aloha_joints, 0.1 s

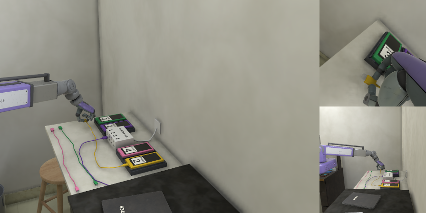R joints -35 80 124 -18 -56 40, 615 364 29, -15 0 -99, 99 4 -15, 0, tips 17 35 104, 19 60 103, 7 32 70, -8 29 64, -17 31 56. Torso joints 704. Base. Camera 263 -1152 781, 42 82 -39, 89 -45 3
[-0.617, 1.388, 0.124, -0.315, -0.982, 0.699, 0.00, 0.017, 0.035, 0.104, 0.019, 0.060, 0.103, 0.007, 0.032, 0.070, -0.008, 0.029, 0.064, -0.017, 0.031, 0.056, 0.704, 0.000, 0.000, 0.000]

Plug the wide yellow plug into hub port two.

[-0.612, 1.402, 0.117, -0.378, -1.050, 0.874, 0.00, 0.019, 0.049, 0.096, 0.021, 0.048, 0.096, 0.007, 0.033, 0.070, -0.008, 0.029, 0.063, -0.017, 0.031, 0.058, 0.704, 0.000, 0.000, 0.000]
